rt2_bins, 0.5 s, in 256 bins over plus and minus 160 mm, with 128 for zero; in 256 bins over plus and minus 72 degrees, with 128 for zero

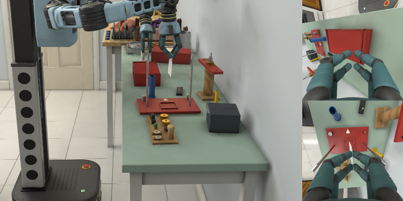R 526 -340 234, 10 -1 -100, 100 0 10, 0, tips 18 -7 130, 19 5 131, -19 6 131, -19 -6 130. L 466 161 131, 0 -57 -82, 0 82 -57, 4, tips 19 10 131, 19 -10 131, -19 -10 131, -19 10 131. Base. Camera 308 -1964 644, 8 93 -35, 100 -8 2

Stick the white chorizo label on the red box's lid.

0 107 233 109 129 107 128 255 128 128 128 128 128 128 128 128 128 128 128 128 128 128 128 128 128 128 246 128 128 128 128 128 128 128 128 128 128 128 128 128 128 128
